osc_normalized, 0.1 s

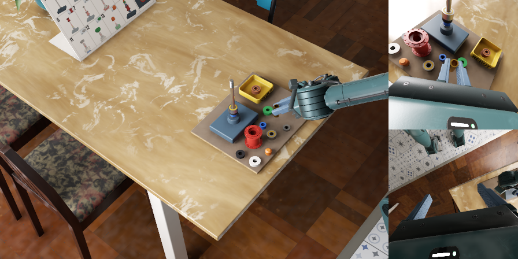R 286 40 364, 0 0 -100, 0 100 0, 110. L 483 365 75, 61 47 -64, 61 -79 0, 17. Camera -449 1240 1573, 54 -32 -78, -60 -79 -9

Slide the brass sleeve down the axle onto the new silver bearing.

[0.000, 0.000, 0.000, 0.000, 0.000, 0.000, -1.00, 0.006, 0.005, 0.140, 0.000, 0.000, 0.000, 1.00]
